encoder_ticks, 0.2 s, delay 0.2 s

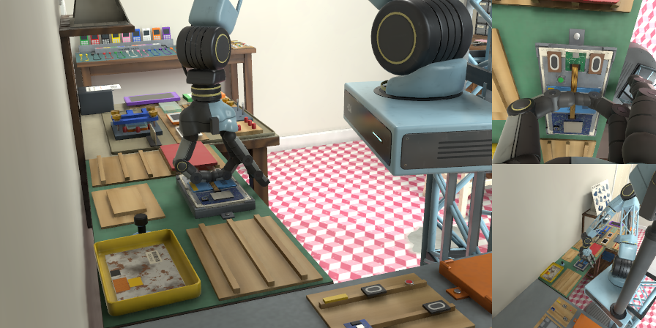R joints 59 44 57 141 -75 37 -134, 461 -66 24, 1 0 -100, -97 -25 -1, 0, tips 0 -10 153, 30 102 173, 0 7 155, -30 107 171. Torso joints 477. Base. Camera 428 1025 442, -4 -94 -33, -100 5 -4
2723,2546,2701,3650,1197,2470,519,0,0,-10,153,30,102,173,0,7,155,-30,107,171,477,0,0,2048

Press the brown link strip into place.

2735,2540,2713,3645,1223,2477,493,0,0,-10,155,30,117,163,0,5,156,-30,122,159,476,0,0,2048
